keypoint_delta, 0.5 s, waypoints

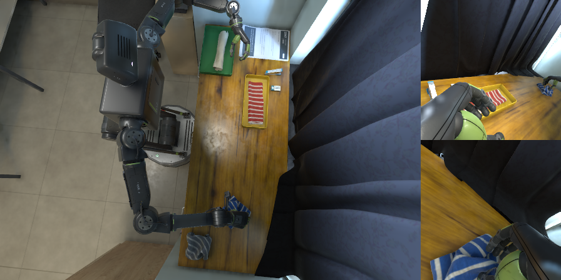R 139 1123 -156, 0 100 0, 98 1 -21, 35, tips 15 22 124, 21 72 125, 4 72 125, -13 70 122, -28 72 109. L 133 978 638, -35 51 -79, -91 0 41, 36, tips 15 -21 125, 21 -72 125, 4 -72 125, -13 -72 122, -27 -75 110. Base. Camera 1922, 0 98 20, 100 0 0

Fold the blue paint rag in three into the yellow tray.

R500500500509500498491500502t500507499i500496500m500497500r500496500l500497500 L500500500496500502504500498t500500500i500501500m500500500r500500500l500500500 B500500500
